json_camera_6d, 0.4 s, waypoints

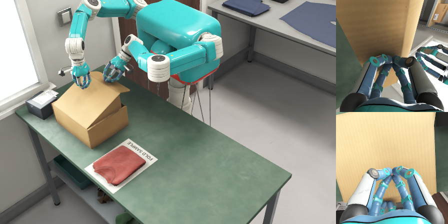R -397 -124 1781, 3 77 64, 14 -64 76, 4, tips 0 -9 123, 9 0 124, 0 9 124, -9 0 123. L -291 -158 1833, -60 77 19, 8 30 -95, 4, tips 0 9 124, 8 0 123, 0 -9 124, -9 0 124. Base. Camera 1257, -3 -76 -64
{"right": {"position": [-0.397, -0.124, 1.781], "rotation": [-0.990, -0.070, 0.125, 0.141, -0.639, 0.756], "gripper": 0.004, "thumb": [0.000, -0.009, 0.123], "index": [0.009, 0.000, 0.124], "middle": [0.000, 0.009, 0.124], "ring": [-0.009, 0.000, 0.123]}, "left": {"position": [-0.291, -0.158, 1.833], "rotation": [0.793, 0.560, 0.241, 0.077, 0.300, -0.951], "gripper": 0.004, "thumb": [0.000, 0.009, 0.124], "index": [0.008, 0.000, 0.123], "middle": [0.000, -0.009, 0.124], "ring": [-0.009, 0.000, 0.124]}, "base": [0.000, 0.000, 0.000]}

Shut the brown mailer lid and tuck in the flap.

{"right": {"position": [-0.400, -0.117, 1.776], "rotation": [-0.989, -0.080, 0.126, 0.148, -0.643, 0.752], "gripper": 0.005, "thumb": [0.000, -0.009, 0.123], "index": [0.009, 0.000, 0.123], "middle": [0.000, 0.008, 0.123], "ring": [-0.009, 0.000, 0.123]}, "left": {"position": [-0.281, -0.166, 1.842], "rotation": [0.794, 0.558, 0.241, 0.076, 0.303, -0.950], "gripper": 0.003, "thumb": [0.000, 0.009, 0.123], "index": [0.010, 0.000, 0.124], "middle": [0.000, -0.009, 0.123], "ring": [-0.009, 0.000, 0.124]}, "base": [0.000, 0.000, 0.000]}
